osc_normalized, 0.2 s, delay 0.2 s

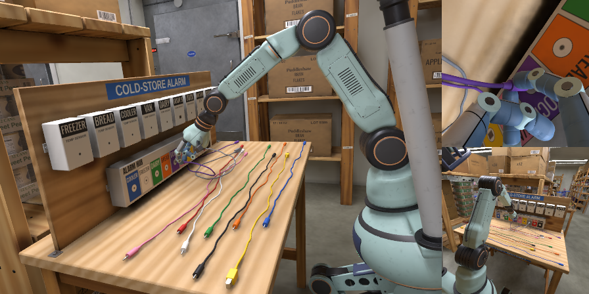R 605 50 70, 58 2 -81, 81 3 58, 17, tips 0 29 102, 11 0 142, -11 0 142. Base. Camera 103 909 371, 37 -89 -26, -93 -36 -8

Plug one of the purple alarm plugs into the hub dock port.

[-0.002, -0.003, 0.001, 0.000, 0.000, 0.000, 0.68, 0.000, 0.000, 0.000, 0.000, 0.000, 0.000, 0.000, 0.000, 0.000, 0.000, 0.000, 0.000]
